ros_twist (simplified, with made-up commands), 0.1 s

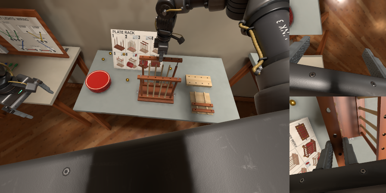R 610 -201 1087, 0 0 -100, -96 28 0, 21. L 401 380 1133, 0 0 -100, -87 50 0, 110. Base. Head -11 61. Camera 114 -13 1573, 47 -9 -88, -18 -98 0

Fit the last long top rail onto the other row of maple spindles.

right_twist: {linear: {x: 0.000, y: 0.002, z: -0.012}, angular: {x: 0.00, y: 0.00, z: 0.00}}
right_gripper: {position: 0.000}
left_twist: {linear: {x: 0.000, y: 0.000, z: 0.000}, angular: {x: 0.00, y: 0.00, z: 0.00}}
left_gripper: {position: 0.110}
cmd_vel: {linear: {x: 0.000, y: 0.000}, angular: {z: 0.00}}
head: {pan: 0.00, tilt: 0.00}
